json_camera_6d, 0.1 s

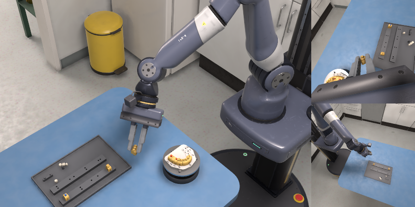R -58 123 1189, -22 97 13, -96 -24 15, 16. Base. Camera 1061, 0 -70 -72
{"arm": {"position": [-0.058, 0.123, 1.189], "rotation": [-0.176, 0.096, -0.980, -0.960, -0.237, 0.149], "gripper": 0.016}, "base": [0.000, 0.000, 0.000]}

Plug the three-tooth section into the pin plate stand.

{"arm": {"position": [-0.006, 0.117, 1.194], "rotation": [-0.056, 0.102, -0.993, -0.993, -0.114, 0.044], "gripper": 0.010}, "base": [0.000, 0.000, 0.000]}
